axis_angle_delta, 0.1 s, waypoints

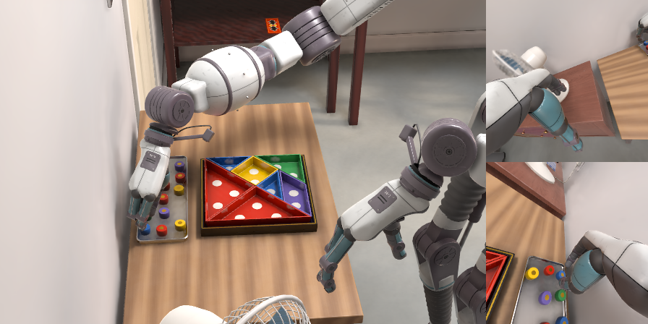R 835 -170 51, 17 -9 -98, 67 74 5, 15, tips 22 33 153, 23 82 154, 8 55 93. L 591 317 247, 0 0 -100, -100 0 0, 119, tips 21 13 152, 30 -130 154, 6 -130 154. Base. Camera 1117 1041 1132, -31 -73 -61, -91 40 -1

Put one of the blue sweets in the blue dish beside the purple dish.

right position: 0.2 0.1 -1.1; gripper: 1.5; thumb: 0.0 0.0 0.0; index: 0.0 0.0 0.0; middle: 0.1 0.0 0.0
left position: 0.0 -0.1 0.1; thumb: 0.0 0.0 0.0
base: 0.0 0.0 0.0
